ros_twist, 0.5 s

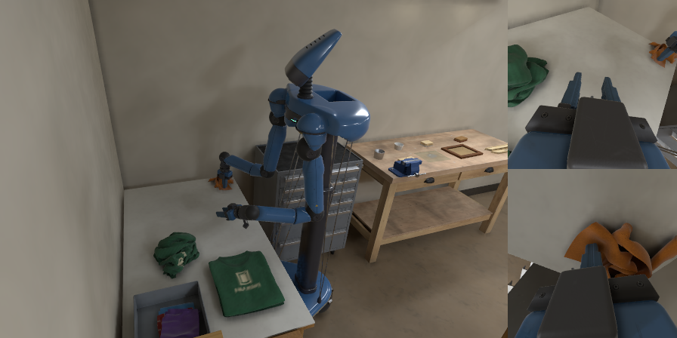R 353 -468 17, 0 0 -100, 74 -67 0, 0. L 453 23 158, 57 -72 -41, -78 -62 0, 40. Base. Camera 669 1450 1206, -23 -85 -48, -97 25 3

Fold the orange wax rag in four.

right_twist: {linear: {x: -0.005, y: 0.005, z: -0.010}, angular: {x: 0.00, y: 0.00, z: 0.00}}
right_gripper: {position: 0.004}
left_twist: {linear: {x: 0.000, y: 0.000, z: 0.000}, angular: {x: 0.00, y: 0.00, z: 0.00}}
left_gripper: {position: 0.040}
cmd_vel: {linear: {x: 0.000, y: 0.000}, angular: {z: 0.000}}
